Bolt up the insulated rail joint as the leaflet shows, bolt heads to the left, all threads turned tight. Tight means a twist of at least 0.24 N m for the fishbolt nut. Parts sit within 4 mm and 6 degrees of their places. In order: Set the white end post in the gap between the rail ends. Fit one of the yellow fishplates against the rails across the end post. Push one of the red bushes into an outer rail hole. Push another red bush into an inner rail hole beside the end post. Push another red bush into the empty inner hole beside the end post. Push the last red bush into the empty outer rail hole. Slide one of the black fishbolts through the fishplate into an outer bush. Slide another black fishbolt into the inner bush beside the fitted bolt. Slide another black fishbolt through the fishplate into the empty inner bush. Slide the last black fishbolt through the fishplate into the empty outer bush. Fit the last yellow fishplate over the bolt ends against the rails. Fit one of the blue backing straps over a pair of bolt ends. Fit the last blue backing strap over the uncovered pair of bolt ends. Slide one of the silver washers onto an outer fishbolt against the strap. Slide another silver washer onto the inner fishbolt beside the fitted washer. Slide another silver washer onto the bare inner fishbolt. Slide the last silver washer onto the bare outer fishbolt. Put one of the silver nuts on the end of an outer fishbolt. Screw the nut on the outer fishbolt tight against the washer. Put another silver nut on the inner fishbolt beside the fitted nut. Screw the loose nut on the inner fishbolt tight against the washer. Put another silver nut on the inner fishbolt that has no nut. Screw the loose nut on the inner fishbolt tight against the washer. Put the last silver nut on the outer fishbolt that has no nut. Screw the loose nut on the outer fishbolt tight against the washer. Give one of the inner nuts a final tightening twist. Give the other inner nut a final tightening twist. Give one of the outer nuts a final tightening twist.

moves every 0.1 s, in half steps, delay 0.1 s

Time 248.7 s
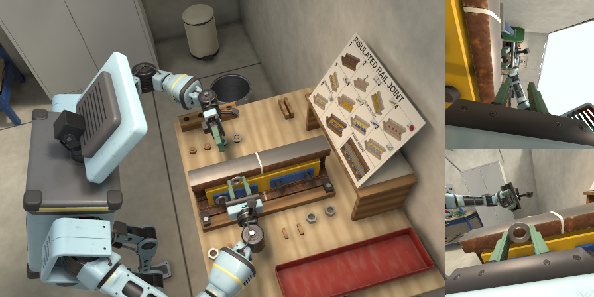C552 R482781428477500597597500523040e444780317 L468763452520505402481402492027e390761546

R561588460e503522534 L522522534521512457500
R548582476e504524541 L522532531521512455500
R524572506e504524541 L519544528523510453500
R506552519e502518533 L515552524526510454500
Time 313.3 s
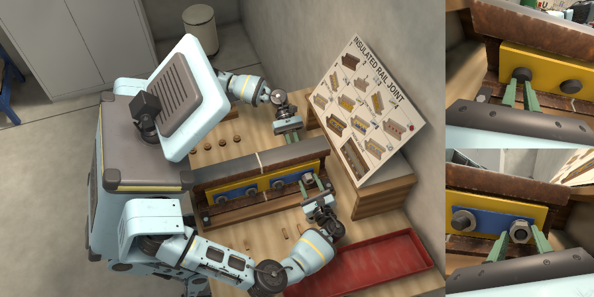C552 R543804443477500597586453520041e500777343 L535804472521543412403500477016e451771548

R493502498489500542500
R490502498479500588500
R490500498474498607492
R490498498474498610500e510472499
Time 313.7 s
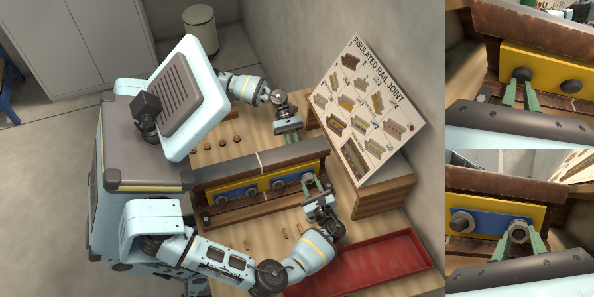C552 R543804443477501597594473522036e501775343 L535804472521543412403500477016e451771548

R492496499474500610500e513470499
R493496498476500612500
R494494500476500612500
R497494500474500613500e511470504
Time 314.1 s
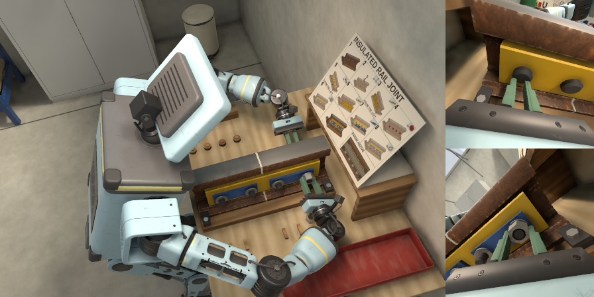C552 R542804442477501597582553520036e503770343 L535804472521543412403500477016e451771548

R498492501473500612500
R500494500476500603507
R501496502486500566500
R501498502495500518513
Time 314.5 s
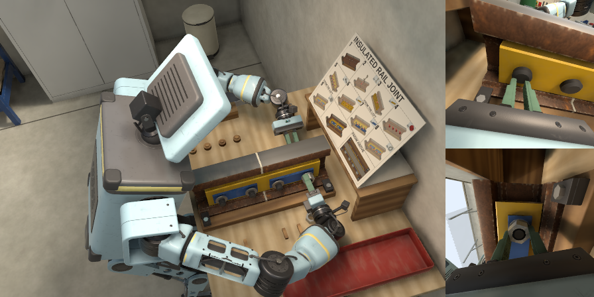C552 R542803442476500597518598504036e506765344 L535804472521543412403500477016e451771548

R500500500510502460500e499504498
R500502497521502415500
R500506497527500397500
R500506497526500393500
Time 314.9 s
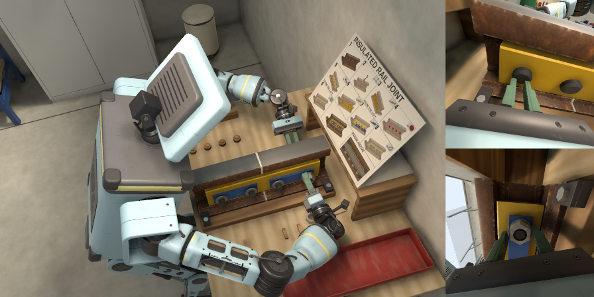C552 R542803443477500597539592509049e505766343 L535804472521543412403500477016e451771548

R502504499526500393500e492522497
R503502497527500391500
R504504499527500391500
R504504499527502394500e490522501
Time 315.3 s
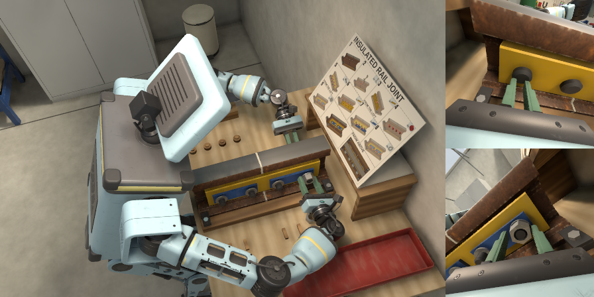C552 R542804443476501597592531522049e503772343 L535804472521543412403500477016e451771548

R504502499527502394500
R504500499525500398480
R503502500516500436500
R497500500504498486500
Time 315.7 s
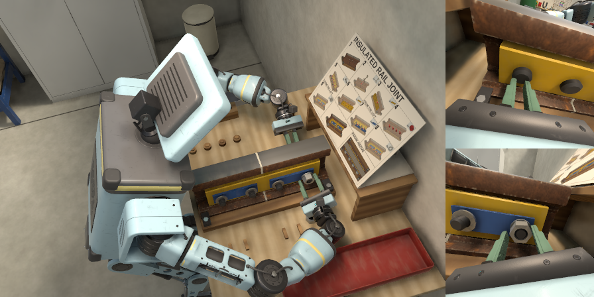C552 R543804443477500597586452520041e501777343 L535804472521543412403500477016e451771548

R493502498489500542500e507488496
R492502499480500587500
R490500498476498606492
R490498498474498610500e511472498
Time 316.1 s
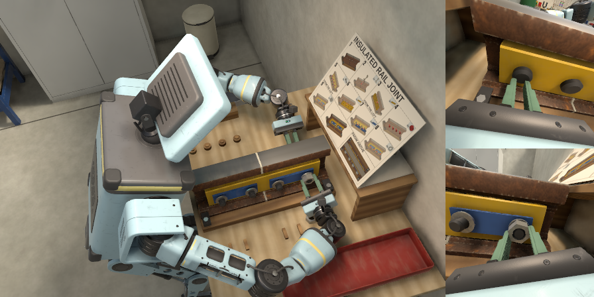C552 R543804443477500597594473522036e501775343 L535804472521543412403500477016e451771548

R492496499473498612500e513468499
R493494498474500613500
R494494500474500613500
R497492500474500610500e511470506
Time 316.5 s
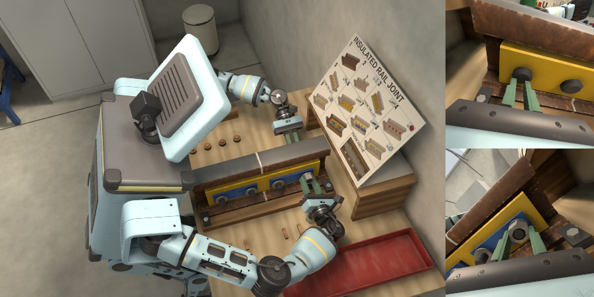C552 R542804443477501597582554519036e503770343 L535804472521543412403500477016e451771548

R500492500474500610500e514468509
R501494502476500603500e511474509
R501496502484500564500
hold
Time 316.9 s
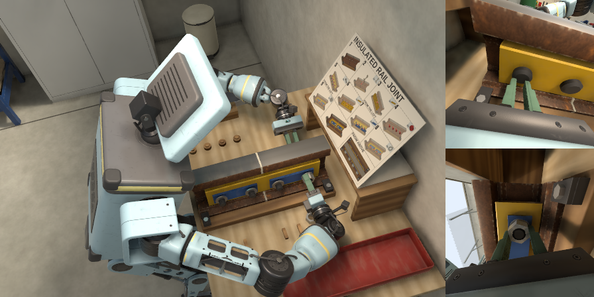C552 R542803443476500597517598504035e506765344 L535804472521543412403500477016e451771548

hold
hold
R501498502501502502513
R501498502502502493500
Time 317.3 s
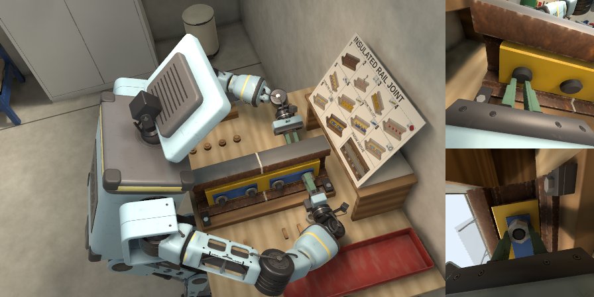C552 R542803443476500597507600502035e506764344 L535804472521543412403500477016e451771548

R500500500511502455500
R500504497521500415500
R500506497524500397500e492522494
R502504499526502393500
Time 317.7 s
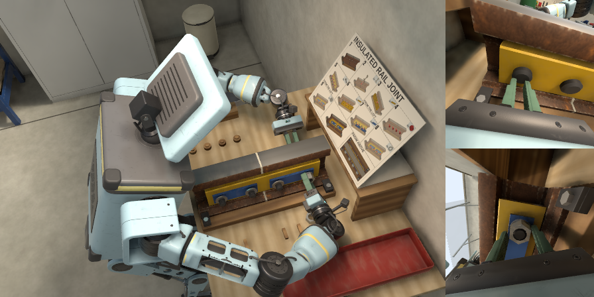C552 R542803443476500597548587512048e505767344 L535804472521543412403500477016e451771548

R502504499527500391500
R503506497527500391500e492524499
R504504499527500394500
R504502499527500394500
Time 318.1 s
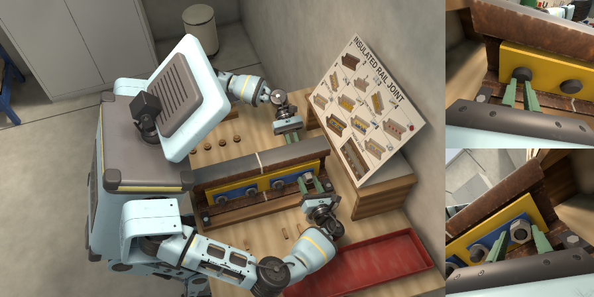C552 R542804443476500597595522523048e503772343 L535804472521543412403500477016e451771548

R504502499527502391500e490522501
R504502499525502398481
R503500500516500436500
R502500499504500486500
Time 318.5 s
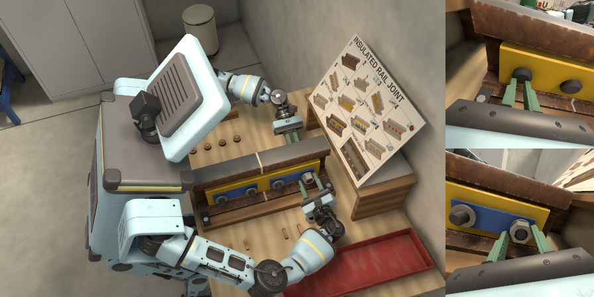C552 R543804443477500597583447519041e501777343 L535804472521543412403500477016e451771548

R493502498490498543500
R492502497480498587500
R492500497476498606492e510474496
R492498497474498610500e511470498
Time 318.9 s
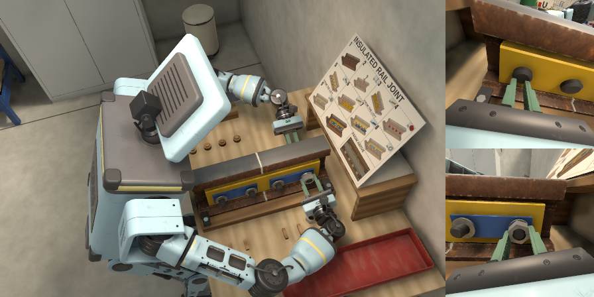C552 R543804443477500597596483523036e501776343 L535804472521543412403500477016e451771548

R493498498473498612500e510472499
R493496498473498612500
R496494498474500610500
R496494498474500610500e511472504
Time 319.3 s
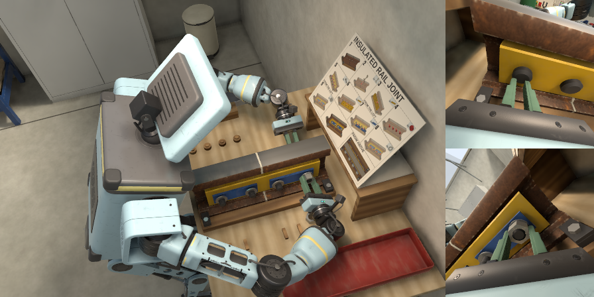C552 R542804443477501597576562518035e504770343 L535804472521543412403500477016e451771548

R499494498474500610500
R500494500478500602507
R502496499484500564500
R502498499496500517513
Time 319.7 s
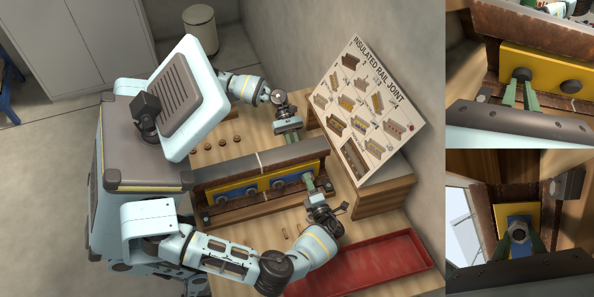C552 R542803443476500597511599502036e506765344 L535804472521543412403500477016e451771548

R500500500510500460500e499504498
R499504498521502415500
R500506497527502394500
R502506496527500391500e492524497
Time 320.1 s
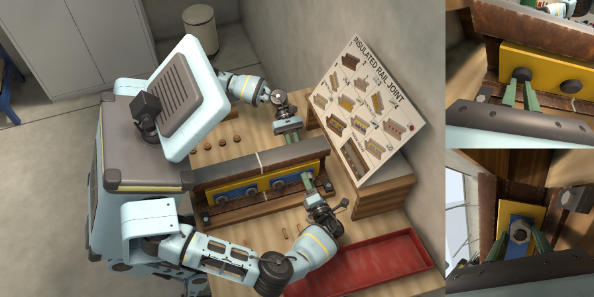C552 R541803443477500597548587511049e505766344 L535804472521543412403500477016e451771548

R504504499526500393500
R503504500526500393500
R503504500527502391500e489524499
R504502499527502391500
